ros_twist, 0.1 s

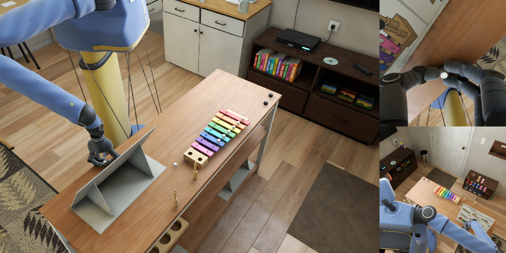R 137 -660 4, -1 0 -100, -98 -18 1, 5, tips 0 -16 159, 15 12 160, -15 11 160. Base. Camera 701 -1465 1131, -13 71 -70, 98 18 1

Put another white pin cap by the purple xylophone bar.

twist: {linear: {x: 0.009, y: 0.006, z: 0.070}, angular: {x: 0.00, y: 0.00, z: 0.00}}
gripper: {position: 0.001}
thumb: {thumb_x: 0.000, thumb_y: 0.000, thumb_z: 0.000}
index: {index_x: 0.000, index_y: 0.000, index_z: 0.000}
middle: {middle_x: 0.000, middle_y: 0.000, middle_z: 0.000}
cmd_vel: {linear: {x: 0.000, y: 0.000}, angular: {z: 0.00}}
